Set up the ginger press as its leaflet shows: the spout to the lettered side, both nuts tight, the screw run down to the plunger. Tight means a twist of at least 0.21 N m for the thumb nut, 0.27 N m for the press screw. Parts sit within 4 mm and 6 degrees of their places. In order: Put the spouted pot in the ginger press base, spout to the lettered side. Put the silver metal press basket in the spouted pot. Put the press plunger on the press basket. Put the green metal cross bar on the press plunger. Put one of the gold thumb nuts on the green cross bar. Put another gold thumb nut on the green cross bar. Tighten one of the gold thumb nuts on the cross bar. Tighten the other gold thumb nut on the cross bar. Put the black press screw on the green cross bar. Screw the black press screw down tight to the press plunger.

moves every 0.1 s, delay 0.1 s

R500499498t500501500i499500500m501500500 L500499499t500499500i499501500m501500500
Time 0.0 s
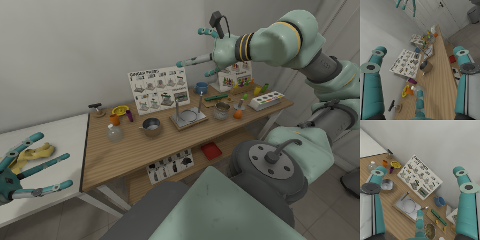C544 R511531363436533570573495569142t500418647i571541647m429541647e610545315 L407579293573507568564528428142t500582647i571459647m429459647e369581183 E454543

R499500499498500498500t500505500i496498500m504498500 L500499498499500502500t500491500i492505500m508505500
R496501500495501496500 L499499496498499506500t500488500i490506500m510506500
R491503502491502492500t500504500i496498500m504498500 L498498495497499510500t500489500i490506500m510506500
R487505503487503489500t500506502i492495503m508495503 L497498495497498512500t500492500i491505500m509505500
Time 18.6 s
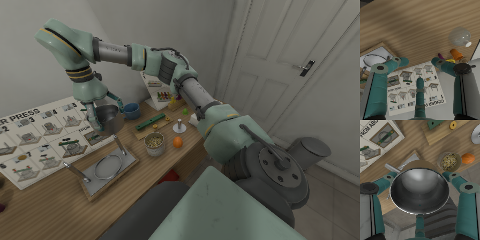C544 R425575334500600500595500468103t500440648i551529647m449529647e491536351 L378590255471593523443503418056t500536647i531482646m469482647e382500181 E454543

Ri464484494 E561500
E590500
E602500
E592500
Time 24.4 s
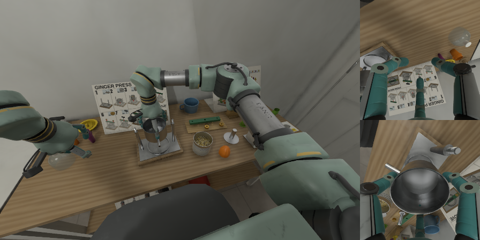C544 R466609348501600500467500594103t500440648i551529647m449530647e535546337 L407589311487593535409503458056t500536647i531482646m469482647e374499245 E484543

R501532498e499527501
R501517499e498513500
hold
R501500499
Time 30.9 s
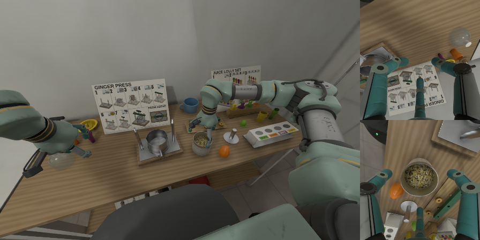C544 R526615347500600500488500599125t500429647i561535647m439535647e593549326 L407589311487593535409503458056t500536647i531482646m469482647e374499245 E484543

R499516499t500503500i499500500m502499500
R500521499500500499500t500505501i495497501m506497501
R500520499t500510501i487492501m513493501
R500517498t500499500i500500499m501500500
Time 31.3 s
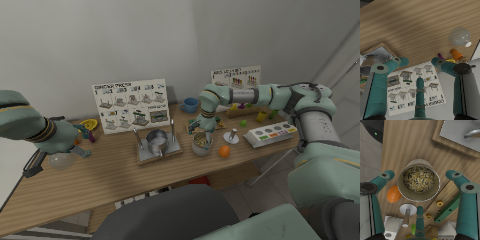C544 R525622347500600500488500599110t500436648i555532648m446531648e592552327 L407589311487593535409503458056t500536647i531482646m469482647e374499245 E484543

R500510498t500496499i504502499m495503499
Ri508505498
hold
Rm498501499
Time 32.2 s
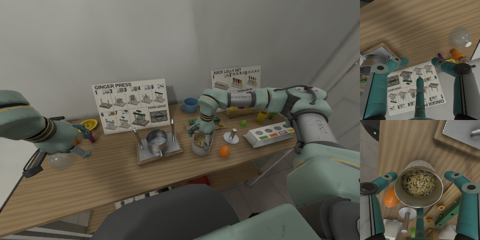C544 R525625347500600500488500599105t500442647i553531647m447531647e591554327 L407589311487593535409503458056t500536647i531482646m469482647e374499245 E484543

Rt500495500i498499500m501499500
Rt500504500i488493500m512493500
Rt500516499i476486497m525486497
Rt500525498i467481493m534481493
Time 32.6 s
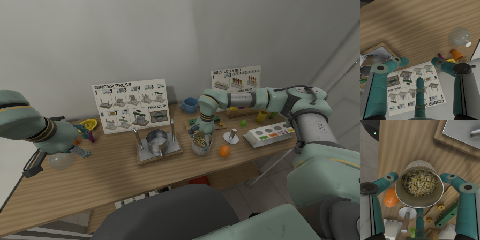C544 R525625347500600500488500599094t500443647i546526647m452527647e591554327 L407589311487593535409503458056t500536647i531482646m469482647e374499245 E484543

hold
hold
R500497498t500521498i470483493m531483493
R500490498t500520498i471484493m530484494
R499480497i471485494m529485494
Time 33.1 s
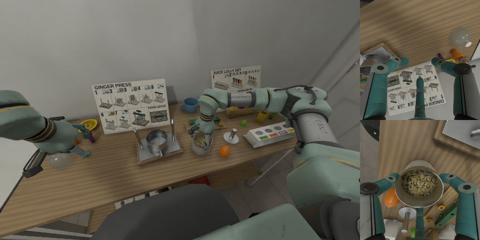C544 R525625347501600499488501599092t500444647i546526647m453526647e592554327 L407589311487593535409503458056t500536647i531482646m469482647e374499245 E484543

R494465493501499500500t500519498i472485494
R488454485501498500500m528485495
R479449473500496500500
R471452464500496500500t500518499i473486495m528486495
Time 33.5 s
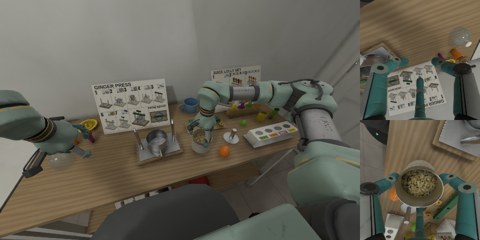C544 R522612343500600500486500599092t500444647i546526647m453526647e590547327 L407589311487593535409503458056t500536647i531482646m469482647e373499245 E484543

R463458457500496500500
R458464456500496500500
R453468459499496500500
R449471466499495500500
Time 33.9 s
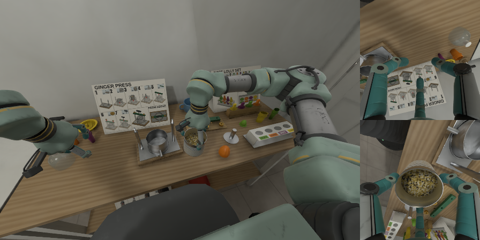C544 R508599329500600500481500598092t500444647i546526647m453526647e578539332 L407589311487593535409503458056t500536647i531482646m469482647e374499245 E484543

R444473479500495500500
R440475494500495501500
R441478513500496501500
R445481527500496501500
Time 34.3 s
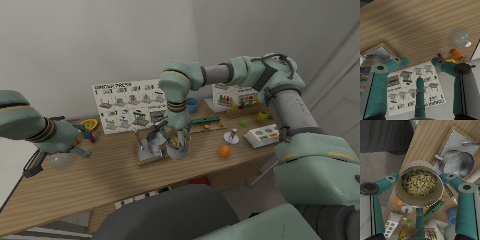C544 R488591325500600500476500597092t500444647i546526647m453526647e558533336 L407589311487593535409503458056t500536647i531482646m469482647e374499245 E484543

R450486540500496500500e453493501
R455492546500496501500
R461503547500496501500
R468513543501496501500
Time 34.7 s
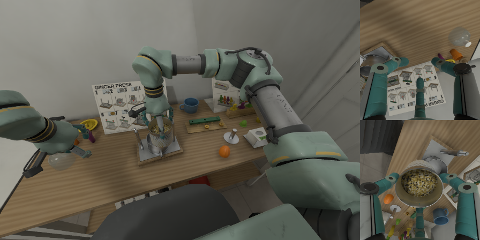C544 R473588338500600499472501596092t500444647i546526647m453526647e545531336 L407589311487593535409503458056t500536647i531482646m469482647e374499245 E484543

R479519530
R490519515
R498514504501499501500
R502506500
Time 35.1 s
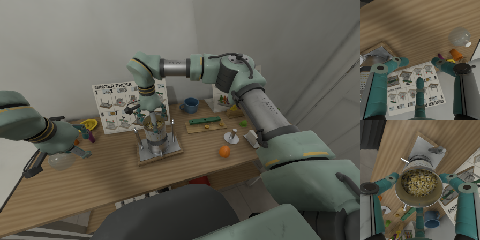C544 R466596348500600500469500595092t500444647i546526647m453527647e536535336 L407590311487593535409503458056t500536647i531482646m469482647e374499245 E484543

hold
hold
R501498499
hold
hold
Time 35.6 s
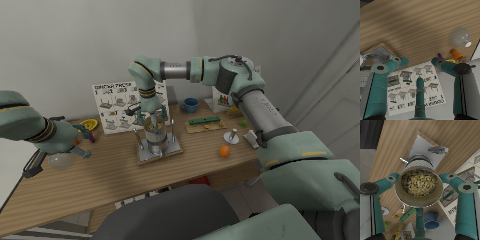C544 R466596348499600500468500595092t500444647i546526647m453527647e536536336 L407589311487593535409503458056t500536647i531482646m469482647e374499245 E484543

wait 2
R503497499
hold
R503497499
Ri472487495m528487495
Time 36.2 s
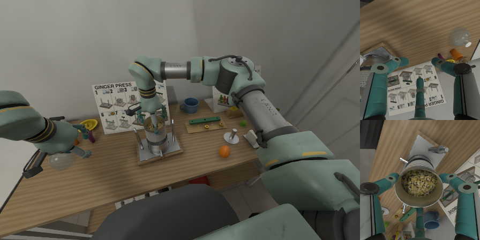C544 R466596348499600500468500595092t500444647i546526647m453527647e536536336 L407589311487593535409503458056t500536647i531482646m469482647e374499245 E484543

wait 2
R502500498500500499500i473485495m527485495
R501504498499500499500
R500510499
R500515499
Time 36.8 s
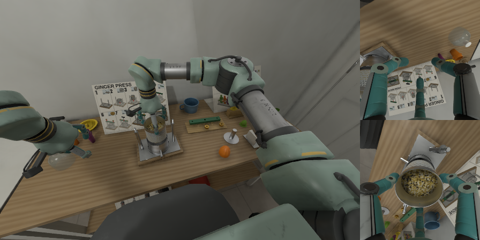C544 R466598348500600499468501595092t500444647i546526647m453526647e536537336 L407589311487593535409503458056t500536647i531482646m469482647e374500245 E484543

R501518499
R502519498
R502519499
R502519499500500500500
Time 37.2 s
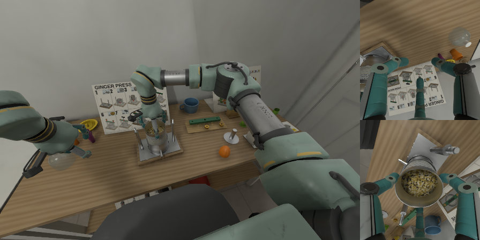C544 R466606348501600499468501595092t500444647i546526647m453526647e535542337 L407589311487593535409503458056t500536647i531482646m469482647e374499245 E484543

R502520499
R501520499
R501518499
R501515499
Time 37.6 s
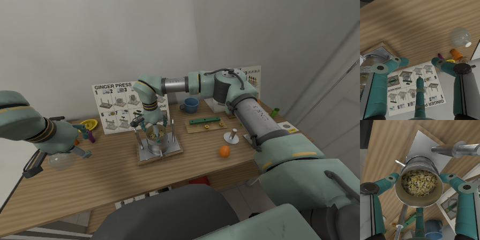C544 R466613348501600499469502595092t500444647i546526647m453526647e535546337 L407589311487593535409503458056t500536647i531482646m469482647e374499245 E484543

R501510499
hold
hold
hold
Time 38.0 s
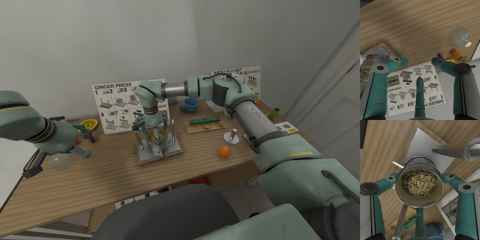C544 R466616348501600499468501595092t500444647i546526647m453526647e535548338 L407589311487593535409503458056t500536647i531482646m469482647e374499245 E484543

R502498499t500513500i479488497m521488497
R502497499t500505500i493496500m507496500
R502490499t500499500i501500500m499500500
R501480499t500498500i502502500m498501500
R501464499t500497500i502502500m497502500
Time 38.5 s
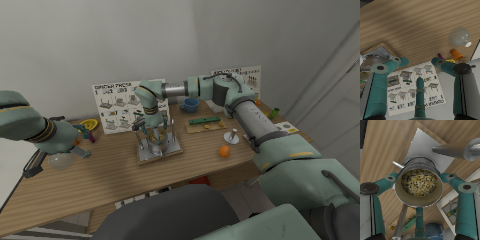C544 R466616348501600499468501595094t500443647i547526647m452527647e535548338 L407589311487593535409503458056t500536647i531482646m469482647e374499245 E484543

R501451499t500496500i503502500m497502500
R501440499t500495500i508505500m494504500
R502435499m495504500
R502436498501501501500
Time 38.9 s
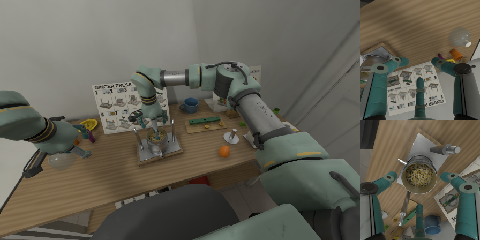C544 R466599348501600499469501595106t500437647i552530647m447529647e535534336 L407589311487593535409503458056t500536647i531482646m469482647e374500245 E484543

R503439498502504502500t500499499m498502499e502467492
R506446498505509505500
R510451500509513508500
R519458501511516510500
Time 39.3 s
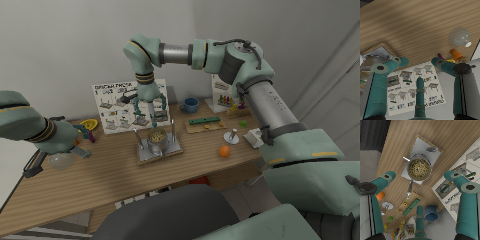C544 R467579348497600503474497597112t500436646i555532647m445532647e539524334 L407590311487593535409503458056t500536647i531482646m469482647e374500245 E484543

R527463502511517510500
R537474503510518510500
R545484504510518509500
R550496505510519509500
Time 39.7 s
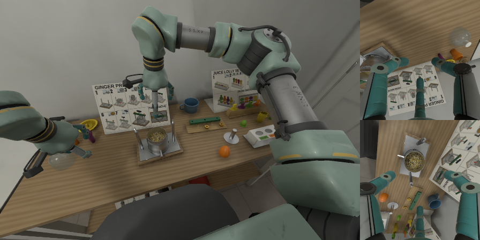C544 R475567349487598518496482598112t500436646i555532647m444532646e555520332 L407590311487593535409503458056t500536647i531482646m469482647e374500245 E484543

R552505506509519508500
R554513506507520507500
R554518507506521506500
R555522507504522506500e549526491
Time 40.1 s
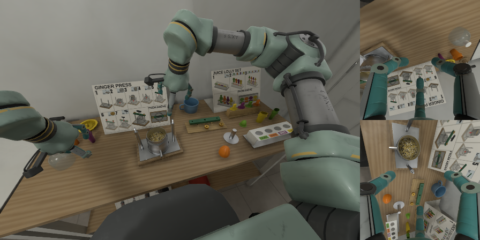C544 R493569352484594531521473594112t500436646i555532647m444532646e574525330 L407590311487593535409503458056t500536647i531482646m469482647e374500245 E484543

R555524507502522505500
R555527507500522504500
R555528507499522503500
R554529507499523503500
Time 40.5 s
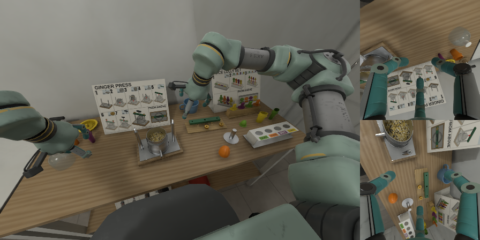C544 R512578355487592537546472584112t500436646i555532647m444532646e590534325 L407590311487593535409503458056t500536647i531482646m469482647e373500245 E484543

R554528507499523503500
R554528507499523503500
R554528507497523503500
R553528507496522503500
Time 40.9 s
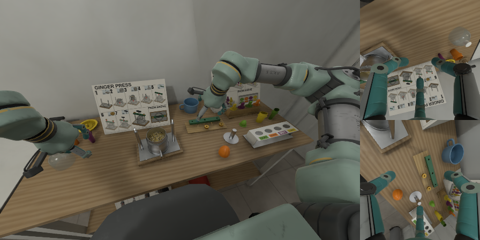C544 R528587358493592538566475571112t500436646i555532647m444532646e601539320 L407590311487593535409503458056t500536647i531482646m469482647e373500245 E484543

R551527508494522502500
R549525508492521502500
R547524508490520502500
R546524507489520503500
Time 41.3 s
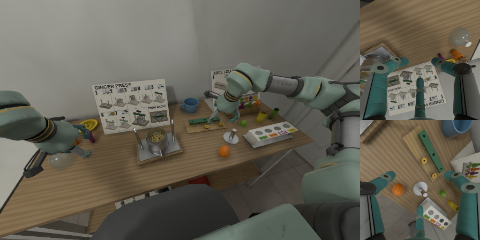C544 R548598361500595532585483550112t500436646i555532647m444532646e612547311 L407589311487593535409503458056t500536647i531482646m469482647e373500245 E484543

R545523507488519503500
R543523506487519503500
R541523506487518503500
R538526506486518503500
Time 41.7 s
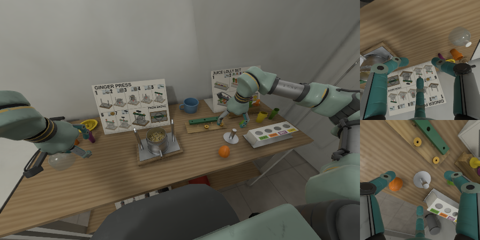C544 R562606363502598519594492534112t500436646i555532647m444532646e615550308 L407589311487593535409503458056t500536647i531482646m469482647e373500245 E484543

R533528505487517503500
R522527504490513503500
R511522501494508502500
R503513500497504501500
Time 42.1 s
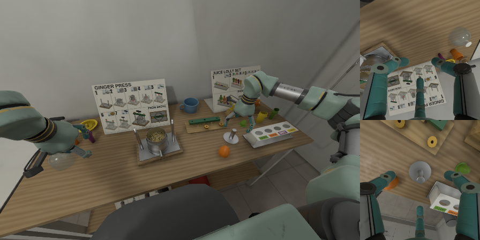C544 R574617365500600502599500514112t500436646i555532647m444532646e616554307 L407589311487593535409503458056t500536647i531482646m469482647e373500245 E484543

R500506499
hold
hold
hold
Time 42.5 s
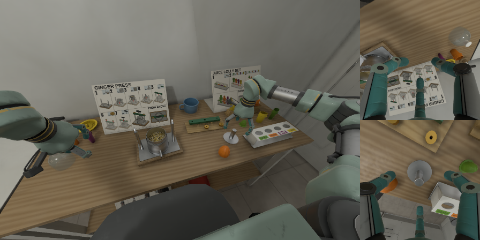C544 R575619365499600500599501512112t500436646i555532647m444532646e615554307 L407589311487593535409503458056t500536647i531482646m469482647e373500245 E484543

hold
hold
hold
R498498499
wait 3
R499504498t500505500i498499499m504498500
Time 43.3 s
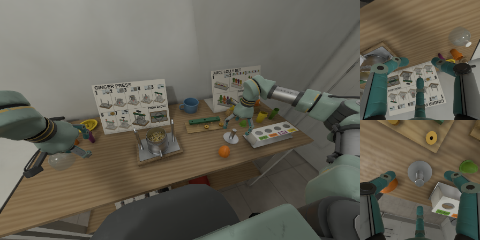C544 R574619365499600500599501512112t500436646i555532647m444532646e615554308 L407589311487593535409503458056t500536647i531482646m469482647e373500245 E484543

R498510498500500499500t500514500i491495499m511494500
R498519498m511494500
R498523498i489494500m511494500
R499523499i489494500m511494500
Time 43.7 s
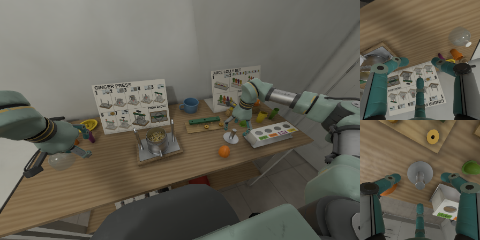C544 R574625365500600500599500512089t500449646i547527646m455526646e615556308 L407589311487593535409503458056t500536647i531482646m469482647e373500245 E484543

R499519499t500502500i489494500m511494500
R499511499t500504500i489494500m510494500
Rt500509500i490494500m510494500
Rt500512500i490494500m510494500
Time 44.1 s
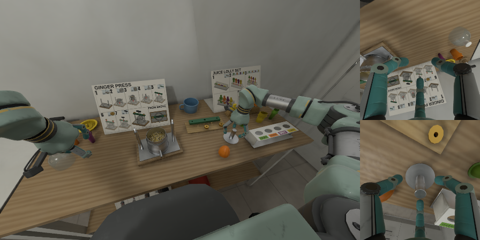C544 R574631365500600500599500512067t500453646i534520646m467519646e614559309 L407589311487593535409503458056t500536647i531482646m469482647e373500245 E484543

Rt500512500i492495500m504497500
Rt500512500i496498500m504498500
Rt500501500m501499500
Rt500506498i490494497m512493497
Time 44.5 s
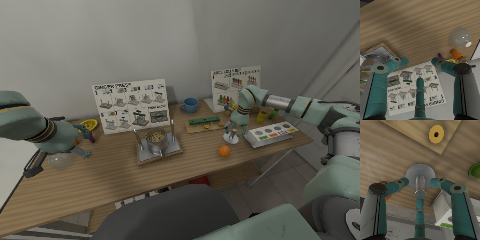C544 R574630365500600500599500512049t500467646i528516646m473516646e614559309 L407589311487593535409503458056t500536647i531482646m469482647e373500245 E484543

Rt500503500i498499500m502499500
Rt500508498i492495497m508496497
Rt500498501i502501501m498501501
Rt500505501i495497501m506497501
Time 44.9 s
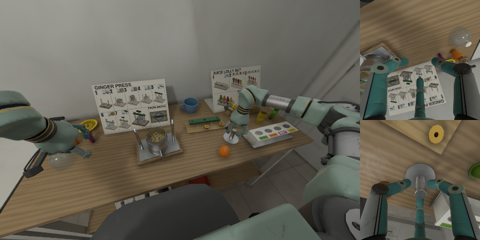C544 R574630365500600500599500512036t500471645i521512645m479512645e614559309 L407589311487593535409503458056t500536647i531482646m469482647e373500245 E484543

Rt500509501i493496502m507496502
hold
Rt500510500i496498500m504497500
Rt500504501m500500499
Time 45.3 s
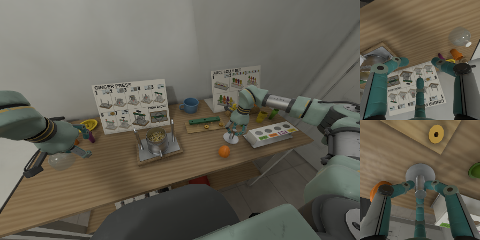C544 R574630365500600500599500512023t500480646i517509647m483510647e614559309 L407589311487593535409503458056t500536647i531482646m469482647e373500245 E484543

Rt500504500m499500499
Rt500502498i494496497m507496497
Rt500506496i488493494m513493494
Rm514492494
Rm512494495
